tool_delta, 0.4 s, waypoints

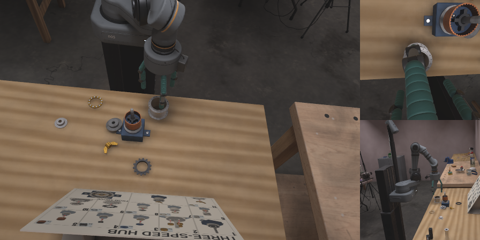R 12 681 517, 0 100 1, -76 0 -65, 95. Base. Camera 795, 10 85 52, 99 -12 0

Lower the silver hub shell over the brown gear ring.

R509502528500500498500 B500500500
